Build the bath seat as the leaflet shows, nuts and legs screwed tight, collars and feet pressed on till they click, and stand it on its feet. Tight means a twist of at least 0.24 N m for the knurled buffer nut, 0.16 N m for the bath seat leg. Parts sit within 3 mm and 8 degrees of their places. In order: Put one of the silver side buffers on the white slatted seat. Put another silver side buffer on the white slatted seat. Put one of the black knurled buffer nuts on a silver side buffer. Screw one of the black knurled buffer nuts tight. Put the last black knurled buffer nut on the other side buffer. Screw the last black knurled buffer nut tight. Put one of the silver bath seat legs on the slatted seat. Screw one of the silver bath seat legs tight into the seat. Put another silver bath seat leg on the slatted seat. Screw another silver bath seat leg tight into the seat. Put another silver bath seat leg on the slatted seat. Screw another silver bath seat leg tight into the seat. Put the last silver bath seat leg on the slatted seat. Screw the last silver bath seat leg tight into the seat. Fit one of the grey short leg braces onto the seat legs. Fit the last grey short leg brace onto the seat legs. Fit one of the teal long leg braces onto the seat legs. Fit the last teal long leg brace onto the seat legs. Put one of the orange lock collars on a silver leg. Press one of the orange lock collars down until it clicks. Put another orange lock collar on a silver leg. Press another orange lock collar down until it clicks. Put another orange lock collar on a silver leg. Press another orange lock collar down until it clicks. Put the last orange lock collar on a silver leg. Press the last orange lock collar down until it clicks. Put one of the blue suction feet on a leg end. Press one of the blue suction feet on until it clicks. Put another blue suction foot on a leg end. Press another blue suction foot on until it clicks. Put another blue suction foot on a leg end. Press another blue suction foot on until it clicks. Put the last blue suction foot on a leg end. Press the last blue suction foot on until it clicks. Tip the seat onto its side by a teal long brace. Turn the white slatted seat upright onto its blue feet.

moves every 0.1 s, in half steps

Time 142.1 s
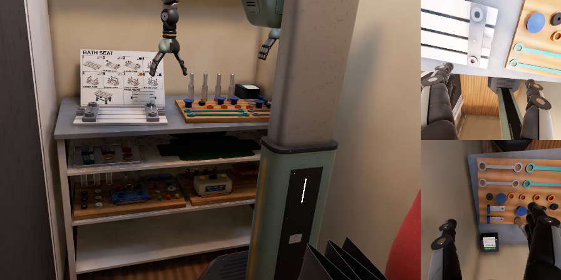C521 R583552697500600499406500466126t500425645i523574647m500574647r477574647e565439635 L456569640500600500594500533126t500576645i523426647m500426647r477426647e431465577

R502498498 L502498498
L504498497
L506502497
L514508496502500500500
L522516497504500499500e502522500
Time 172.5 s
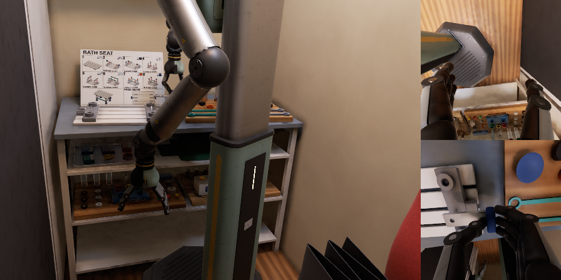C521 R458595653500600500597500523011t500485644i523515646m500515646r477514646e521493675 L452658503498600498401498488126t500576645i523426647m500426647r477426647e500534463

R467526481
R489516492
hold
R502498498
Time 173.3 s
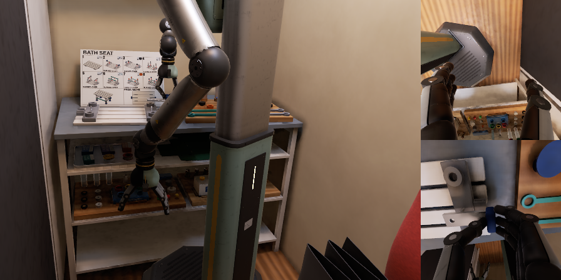C521 R453598650500600500597500523011t500485644i523515646m500515646r477514646e516496674 L452658503498600498401498488126t500576645i523426647m500426647r477426647e500534463

hold
hold
Rt500519491r500488495
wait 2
R504510499
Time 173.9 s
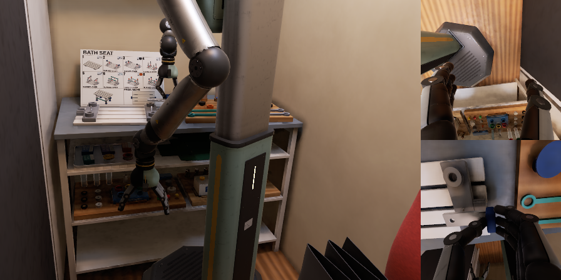C521 R453599651500600500597500523011t500485644i523515646m500514646r477514646e516496674 L452658503498600498401498488126t500576645i523426647m500426647r477426647e500534463

R506520499502500498500
R506522499501500496500
R504518499
R502512500
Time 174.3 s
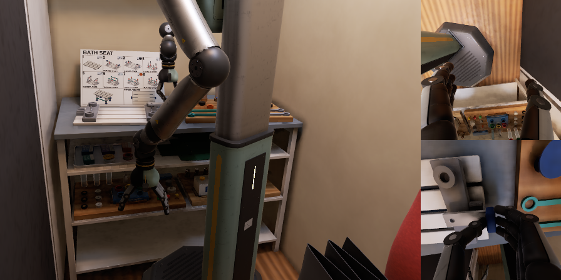C521 R455604651502600500597498523011t500485644i523515646m500514646r477514646e515498673 L452658503498600498401498488126t500576645i523426647m500426647r477426647e500534463

hold
hold
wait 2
R501498496498500500500
R501502496
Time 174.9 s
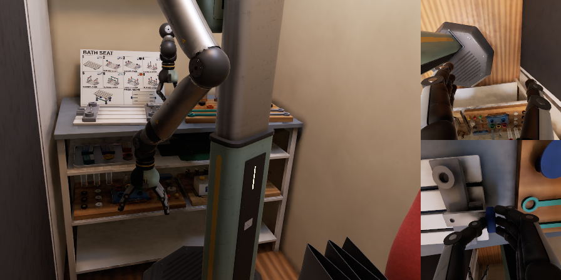C521 R454604651502600500597498523011t500485644i523515646m500514646r477514646e515498673 L452658503498600498401498488126t500576645i523426647m500426647r477426647e500534463

R502506498
R502508498
R502510500
R502510500
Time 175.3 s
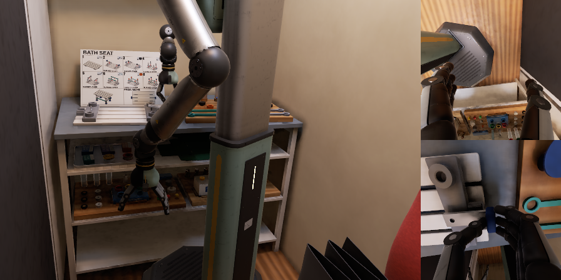C521 R455606651502600499597498523011t500485644i523515646m500514646r477514646e514499672 L452658503498600498401498488126t500576645i523426647m500426647r477426647e500534463

hold
R500500498500500500500
hold
hold
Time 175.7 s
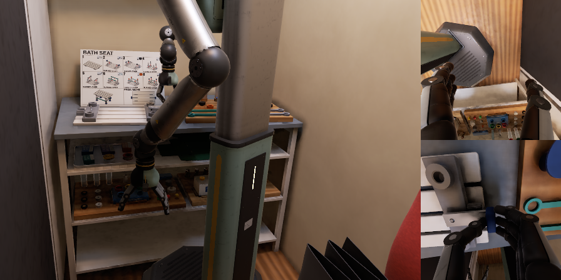C521 R455607651502600499597498523011t500485644i523515646m500514646r477514646e514500672 L452658503498600498401498488126t500576645i523426647m500426647r477426647e500534463

R502504498
R502512498
R500514498
R500510498
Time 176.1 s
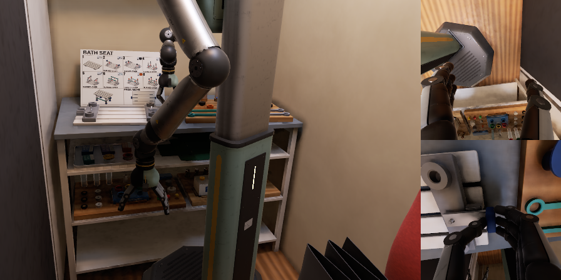C521 R455609651502600499597498523011t500485644i523515646m500514646r477514646e514501671 L452658503498600498401498488126t500576645i523426647m500426647r477426647e500534463

R502504498
R502500498
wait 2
Rt500510496i500494498m500494498r500494497
Rt500499500i500499500m500499500r500499500
Ri500501500m500501500r500501500
